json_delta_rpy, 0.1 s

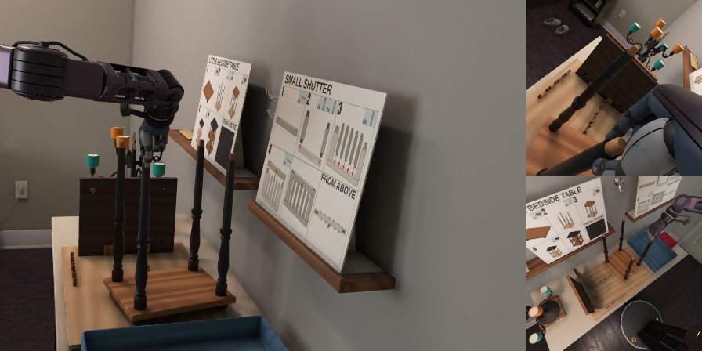R 492 -191 413, -1 0 -100, 0 100 0, 9, tips 13 24 104, 13 55 106, 6 36 60, -8 34 54, -18 33 48. Base. Camera 271 -1473 707, 36 91 -23, 93 -35 9

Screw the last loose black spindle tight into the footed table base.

{"arm": {"position": {"x": 0.7, "y": 0.7, "z": 0.0}, "rotation": {"roll": 0.4, "pitch": -0.4, "yaw": 0.5}, "grip": 0.06, "thumb": {"thumb_x": 0.1, "thumb_y": 2.7, "thumb_z": 0.1}, "index": {"index_x": -0.3, "index_y": 3.0, "index_z": -0.7}}}
